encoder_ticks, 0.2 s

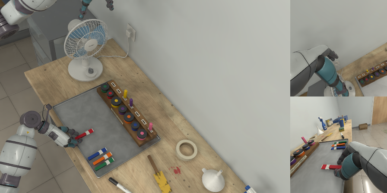R joints 15 10 -39 112 -45 -103 135, 574 -110 22, 72 -3 -70, -6 -100 -2, 9, tips 23 37 153, 24 79 155, 9 54 93. L joints 91 15 -35 79 37 -110 32, 817 92 580, -1 0 -100, -100 0 0, 119, tips 21 14 152, 30 -130 154, 6 -130 154. Torso joints 562. Base. Camera 283 -814 1371, 44 43 -79, 79 -60 12
2218,2163,1602,3320,1541,872,3589,9,23,37,153,24,79,155,9,54,93,3080,2222,1649,2944,2467,800,2408,119,21,14,152,30,-130,154,6,-130,154,562,0,0,2048

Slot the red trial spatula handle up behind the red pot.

2219,2163,1603,3318,1542,872,3588,3,21,41,154,24,75,155,9,54,92,3081,2222,1649,2944,2466,800,2407,119,21,13,152,30,-130,154,6,-130,154,562,0,0,2048
